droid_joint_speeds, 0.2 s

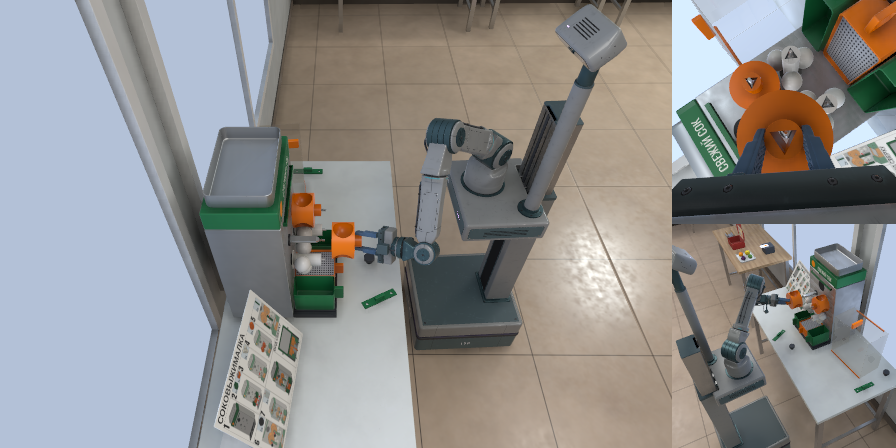R joints -36 49 25 103 77 -89 84, 557 322 319, 89 -41 -21, 3 50 -87, 41. Torso joints 598. Base. Camera 662 1308 1547, -2 -65 -76, -100 4 -1

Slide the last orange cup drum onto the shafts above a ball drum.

[0.00, 0.01, 0.00, -0.02, 0.00, 0.00, -0.01, 0.99, 0.000, 0.000, 0.000, 0.00]
